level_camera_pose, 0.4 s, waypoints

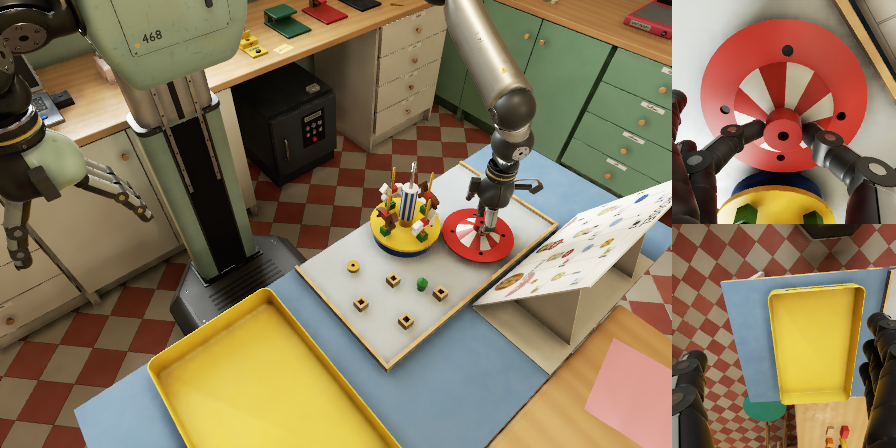R -337 415 355, 0 100 0, 78 0 62, 126, tips 0 -75 145, 23 74 147, 0 74 147, -23 74 147. L 328 743 644, 0 100 0, -12 0 -99, 28, tips 0 23 145, 23 -82 143, 0 -22 146, -23 -83 143. Base. Camera 811, -1 76 65, 100 2 0
R416604339500600500578500562126t500500500i500500500m500500500r500500500 L582686411500600500488500401028t500500500i500500500m500500500r500500500 B500500500

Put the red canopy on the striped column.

L589653417500600500488500401013t500495499m500508498
